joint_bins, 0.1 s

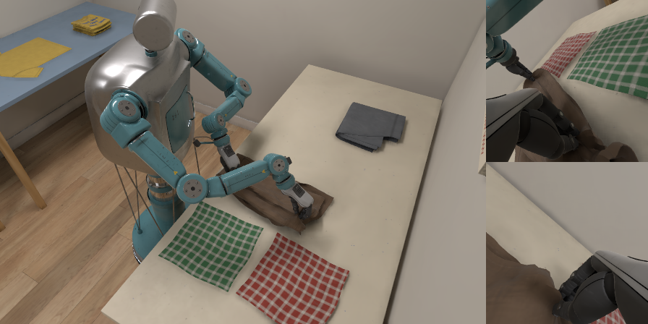R joints 58 19 -54 73 13 -78 65, 641 -183 856, 5 -2 -100, 92 -39 5, 2, tips 14 33 125, 21 50 125, 5 51 126. L joints 54 13 -87 117 15 -85 64, 347 -66 844, 0 0 -100, -84 54 0, 0, tips 13 -41 124, 22 -50 126, 5 -54 123. Torso joints 309. Base. Camera 631 -954 1852, -18 68 -71, 97 26 0

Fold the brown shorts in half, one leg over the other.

129 128 128 132 127 126 128 0 128 128 128 128 128 128 128 128 128 129 130 130 132 130 125 128 0 128 128 128 128 128 128 128 128 128 128 128 128 128
